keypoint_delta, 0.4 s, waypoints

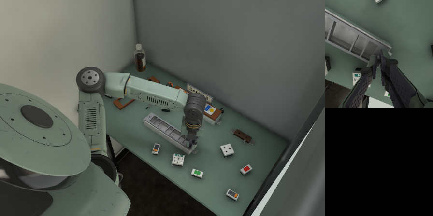R 101 1072 629, 0 100 0, 99 0 -15, 7. Base. Camera 1130, -1 80 60, 100 1 0

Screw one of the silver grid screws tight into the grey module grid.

R496499503516500514483500486 B500500500
